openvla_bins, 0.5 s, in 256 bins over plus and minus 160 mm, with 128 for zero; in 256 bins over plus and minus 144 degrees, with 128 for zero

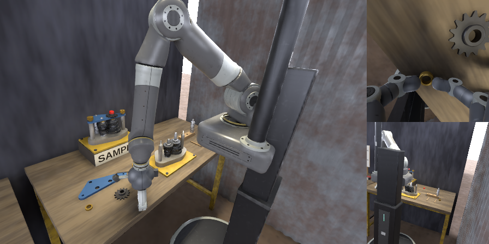R -175 330 690, -9 92 37, -29 -38 88, 18, tips 0 -24 158, 30 114 166, 0 17 160, -30 115 165. Base. Camera 589, 9 -92 -37

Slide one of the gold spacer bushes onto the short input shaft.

129 123 127 128 128 128 5 128 128 128 128 120 133 128 128 128 128 120 133 128 128 128
